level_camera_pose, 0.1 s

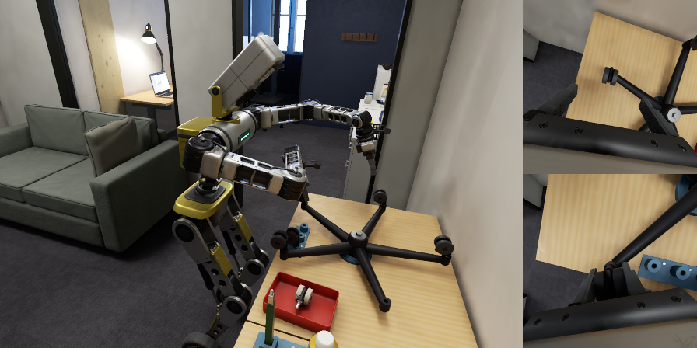R 205 653 1145, 32 95 4, 12 0 -99, 42. L 480 514 1161, 36 93 -10, -27 0 -96, 110. Base. Camera 767, 1 44 90, 100 -3 0
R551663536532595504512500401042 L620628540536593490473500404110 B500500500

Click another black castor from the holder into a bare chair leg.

R551662536531595504512500401032
